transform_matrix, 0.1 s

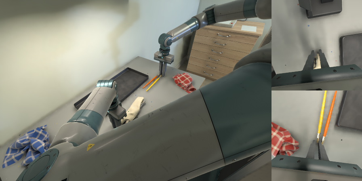R 554 -213 795, 0 0 -100, 100 2 0, 13. L 518 317 795, 0 0 -100, 100 -2 0, 20. Base. Camera 194 531 1378, 48 -56 -67, -79 -61 -5
right matrix: -0.020 1.000 -0.005 0.554 1.000 0.020 -0.002 -0.213 -0.002 -0.005 -1.000 0.795; gripper: 0.013
left matrix: 0.018 1.000 -0.003 0.518 1.000 -0.018 0.001 0.317 0.001 -0.004 -1.000 0.795; gripper: 0.020
base: 0.000 0.000 0.000

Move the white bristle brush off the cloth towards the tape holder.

right matrix: -0.020 1.000 -0.005 0.555 1.000 0.020 -0.002 -0.213 -0.002 -0.005 -1.000 0.795
left matrix: 0.018 1.000 -0.004 0.519 1.000 -0.018 0.001 0.316 0.001 -0.004 -1.000 0.796; gripper: 0.023
base: 0.000 0.000 -0.001
